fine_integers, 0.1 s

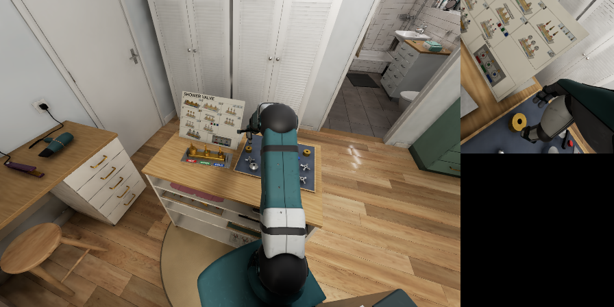R 675 -244 98, 0 0 -100, 93 -37 0, 54, tips 15 12 125, 24 81 126, 6 81 125. Base. Head -21 46. Camera -10 144 774, 66 -25 -71, -37 -93 -1
67534,-24375,9800,-26000,-17576,51,5369,1525,1237,12453,2430,8089,12551,614,8123,12529,0,0,0,-3741,8053

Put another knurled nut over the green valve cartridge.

67605,-24377,7563,-25997,-17575,49,5356,1512,1250,12454,2425,8084,12553,611,8117,12534,2,0,3,-3747,8051
